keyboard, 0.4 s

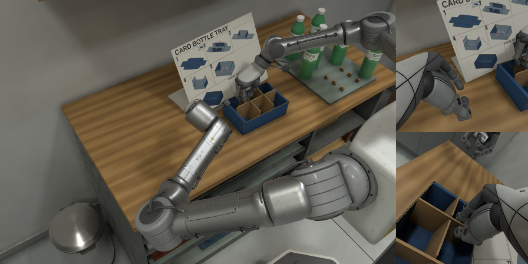R 199 1032 1076, -4 100 -3, -86 -5 -50, 0, tips 17 41 134, 26 57 136, 7 57 135, -11 47 60. L 43 974 905, 36 91 23, 53 0 -85, 6, tips 17 -35 122, 18 -66 123, 7 -47 80, -11 -43 71. Base. Camera 1115, 1 75 66, 100 -1 0

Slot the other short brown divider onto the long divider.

R> d1 r22 z4 thumb -1 -4 0 index 0 6 0 middle 0 5 0
